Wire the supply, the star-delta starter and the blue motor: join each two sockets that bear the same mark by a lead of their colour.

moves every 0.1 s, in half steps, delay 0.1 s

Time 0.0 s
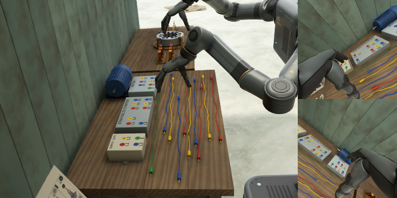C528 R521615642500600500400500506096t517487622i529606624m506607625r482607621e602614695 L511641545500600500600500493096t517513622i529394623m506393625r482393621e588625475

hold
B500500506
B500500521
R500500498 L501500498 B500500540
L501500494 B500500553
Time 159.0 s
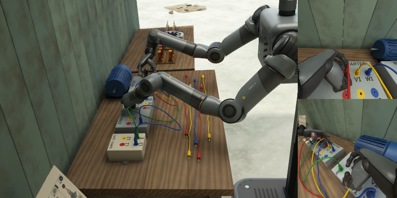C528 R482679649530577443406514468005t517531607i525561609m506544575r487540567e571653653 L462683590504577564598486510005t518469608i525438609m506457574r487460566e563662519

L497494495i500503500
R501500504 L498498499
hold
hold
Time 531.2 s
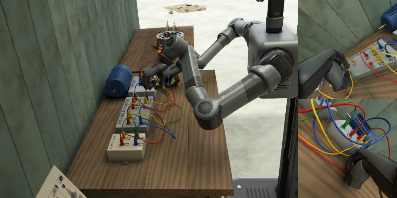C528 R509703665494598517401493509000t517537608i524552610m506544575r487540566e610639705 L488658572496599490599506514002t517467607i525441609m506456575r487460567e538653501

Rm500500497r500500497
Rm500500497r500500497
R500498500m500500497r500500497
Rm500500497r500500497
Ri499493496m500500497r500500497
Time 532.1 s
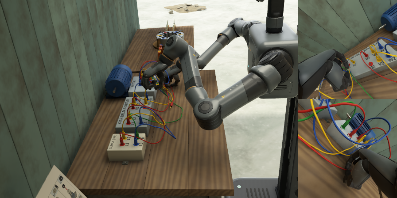C528 R509703665494598517401493509000t518537608i524552609m506544566r487540559e610639705 L488658572496599490599506514002t517467607i525441609m506456575r487460567e538653501

Rm500501498r500501499
hold
Rt501508496r500502499
R502498500i500492495 Lt500504500i500496500
R506492499 L498500499502500500500t501507500i501493500e500494492
R514484497500498500500t501509496 L497500497506500501500e502490483
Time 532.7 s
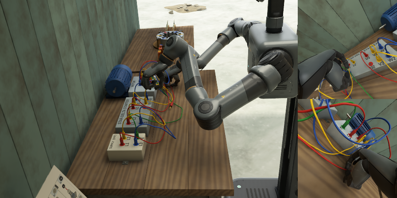C528 R509703665494598517401493509000t518537608i524552609m506545563r486543556e610638705 L488658572496599490599506514003t517468607i525440609m506456575r487460567e538653501

R525474492502496500500 L497498495512498499500t500504500e505494478
R534460488501490496500 L496498493518498498500e510496473
R541444480502484491500i499491495 L495496489522498499500i500499500e514494464
R538440477502482491500t501510495 L495498489522498499500e516494461
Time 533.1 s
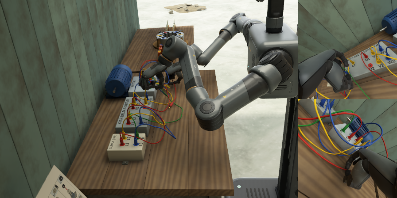C528 R514697664495598517400494505000t518537608i524552609m506545563r486543556e613630706 L487658571496600498599504515013t517474607i526434609m506456575r487460567e539651497

R524456480502486491500i499490494 L496500491518498498500e513500474
R509472486501490494500t501511495 L497498497510498500500
R503480485499492496500e502508501 L498500500506500501500
R504480489501494498500e510544506 L498500500506500501500
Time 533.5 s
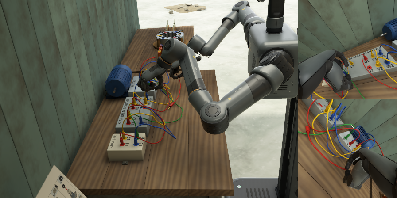C528 R520687659498598518400500494000t518537608i524552609m506545563r486543556e615616705 L486658569497599511599501517013t517474607i526433609m506456575r487460567e541651491

R501478487501494498500e509598504 L499500496506498499500
R501476487502494500500e508662490 L499500496506498499500
R505478497501496498500e507688468 L497500497506500501500
R506480499501498496500e492672447 L498498499506500501500
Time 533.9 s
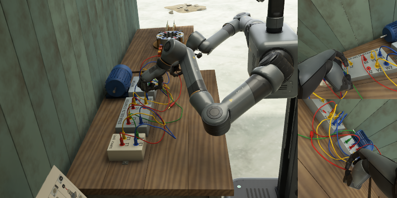C528 R520682656499598519401501489000t518537608i524552610m506545563r486543556e617637705 L486658569497599516598500518013t517474607i526433609m506456575r487460567e542652490

R506478490503496495500e469650429 L499498496508500500500
R501454469504490493500e428624418 L496500493516498498500
R496424446504482491500e389564438 L493500489524496498500
R488404429504482493500e375474490 L491500486528496498500
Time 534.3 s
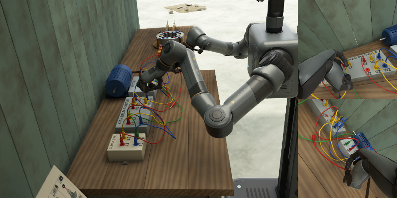C528 R522675654501598519401504485000t518537608i524552610m506545563r486543556e611671691 L486657569498597524598498518013t517474607i526433609m506456575r487460567e545654488

R481398420505486495500e380404530 L492500485528498498500
R477398419e386368533 L493498489529498499500
R473400418500498498500e395358516 L493498489529496499500
R466406416e406360495 L494500491524496498500
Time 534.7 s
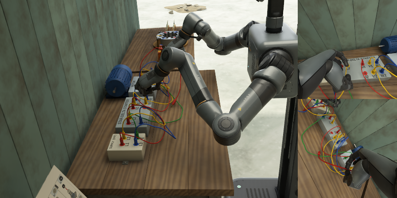C528 R518654637503597523404509475000t518537608i524552610m506545563r486543556e584655692 L484657567498590544598493519013t517474607i526433609m506456575r487460567e551659484

R458414417e419362478 L494500493520498499500
R449426422497500503500e435378470 L497500495514500499500
R442440425496500507500e441420456 L499500496510500498500
R437454434491502512500e448464453
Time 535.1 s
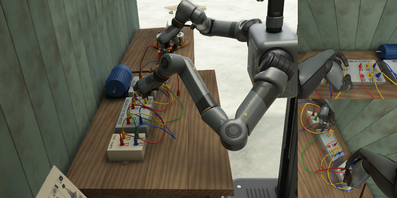C528 R509635620504597523404510474000t518537608i524552610m506545563r486543556e566627689 L482657566499582557597488519013t517474607i526433609m506456575r487460567e556664482

R433466444488502517500
R436478455487500522500 L500500500
R441486467486500526500
R454494480486500526500
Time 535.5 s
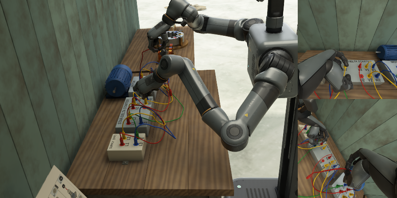C528 R495628607493598516403497474000t518537608i524552610m506545563r486543556e556622679 L482657566499581559597487519013t517474607i526433609m506456575r487460567e557664482

R467498489487500524500e502530501
R478502495490500519500
R491502498493500512500
R498500500496500507500
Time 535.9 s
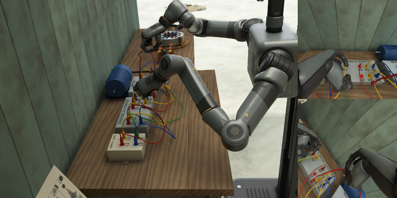C528 R486627603477597508405480475000t518537608i524552610m506545563r486543556e556627679 L482657566499581559597487519013t517474607i526433609m506456575r487460567e557664482

hold
hold
hold
hold
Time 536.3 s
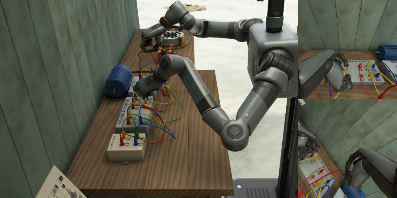C528 R486627603474596506406476476000t518537608i524552610m506545563r486543556e557628680 L482657566499581559597487519013t517474607i526433609m506456575r487460567e557664482

hold
hold
hold
hold
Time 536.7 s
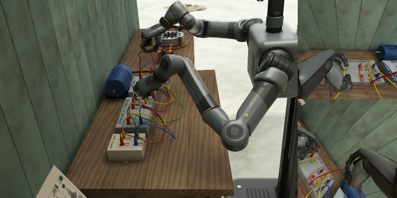C528 R486627603474596506406476476000t518537608i524552610m506545563r486543556e557628680 L482657566499581559597487519013t517474607i526433609m506456575r487460567e557664482

hold
hold
hold
hold
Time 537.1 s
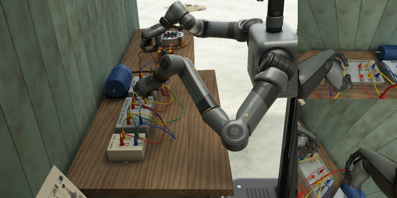C528 R486627603474596506406476476000t518537608i524552610m506545563r486543556e557628680 L482657566499581559597487519013t517474607i526433609m506456575r487460567e557664482

hold
hold
hold
hold
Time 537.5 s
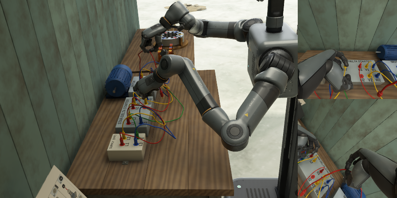C528 R486627603474596506406476476000t518537608i524552610m506545563r486543556e557628680 L482657566499581559597487519013t517474607i526433609m506456575r487460567e557664482

hold
hold
hold
hold
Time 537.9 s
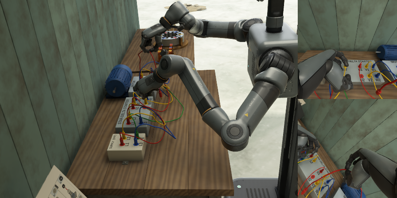C528 R486627603474596506406476476000t518537608i524552610m506545563r486543556e557628680 L482657566499581559597487519013t517474607i526433609m506456575r487460567e557664482

hold
hold
hold
hold
